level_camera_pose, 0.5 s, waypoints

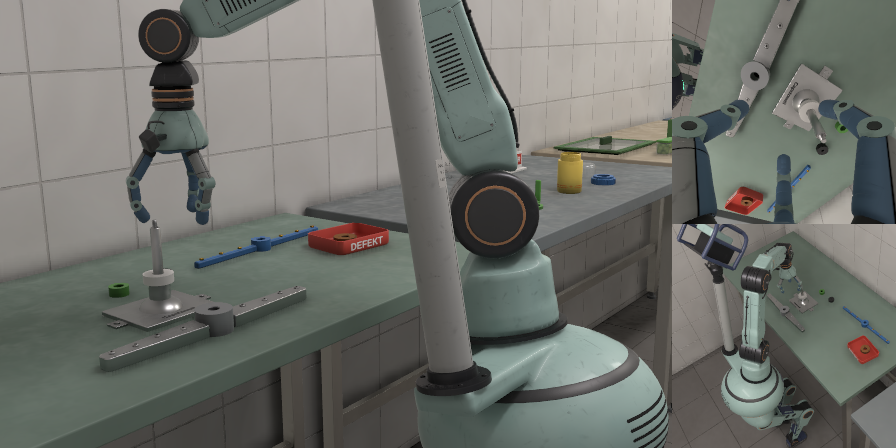R -238 242 1166, -1 100 1, -75 -2 66, 85, tips 0 -51 147, 44 25 147, -44 25 146. Base. Camera 415, -1 22 97, 100 2 0
R441561541499600501425498566085t500500500i500500500m500500500 B500500500

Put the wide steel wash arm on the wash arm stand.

R451581532499600500425499566086t500499500i501501500
